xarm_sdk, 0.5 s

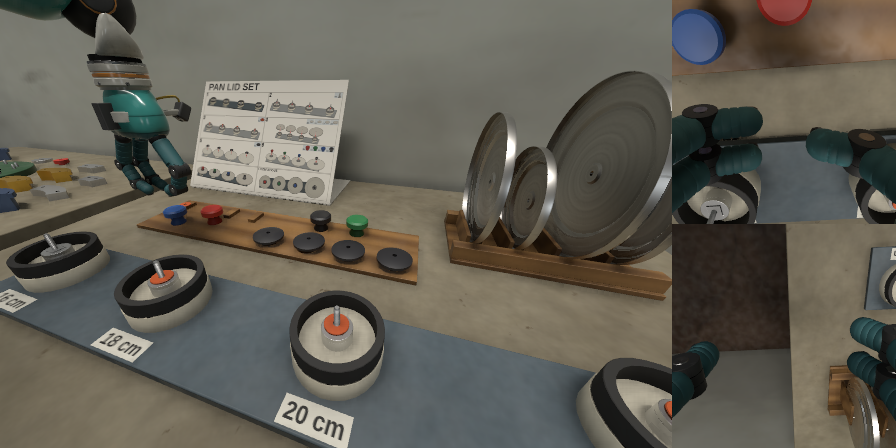R 307 -422 339, 0 1 -100, -1 100 1, 80, tips 0 -49 145, 12 48 147, -12 48 147. L 454 403 89, 0 0 -100, -12 -99 0, 23, tips 0 21 129, 12 -20 131, -12 -20 131. Base. Head 18 29. Camera 194 28 235, 83 27 -48, 31 -95 0
right.set_servo_cartesian([307.4, -421.7, 338.7, 179.5, -0.1, -179.5])
right.set_gripper_position(538)
right.move_thumb(0.0, -49.2, 145.4)
right.move_index(11.5, 47.7, 146.8)
right.move_middle(-11.5, 47.7, 146.8)
left.set_servo_cartesian([453.7, 403.3, 89.1, -180.0, 0.2, -7.0])
left.set_gripper_position(157)
left.move_thumb(0.0, 20.8, 129.5)
left.move_index(11.5, -19.5, 130.8)
left.move_middle(-11.5, -19.7, 130.7)
base.move(0.0, 0.0, 0.0)
head.move(18.1, 28.9)

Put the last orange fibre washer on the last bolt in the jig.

right.set_servo_cartesian([307.5, -421.8, 338.6, 179.5, -0.1, -179.5])
right.set_gripper_position(542)
right.move_thumb(0.0, -49.3, 145.4)
right.move_index(11.5, 48.4, 146.8)
right.move_middle(-11.5, 48.4, 146.8)
left.set_servo_cartesian([535.8, 482.7, 77.4, -179.7, -0.5, -1.9])
left.set_gripper_position(158)
left.move_thumb(0.0, 20.4, 129.5)
left.move_index(11.5, -18.9, 130.8)
left.move_middle(-11.5, -19.0, 130.6)
base.move(0.0, 0.1, 0.0)
head.move(18.0, 28.8)
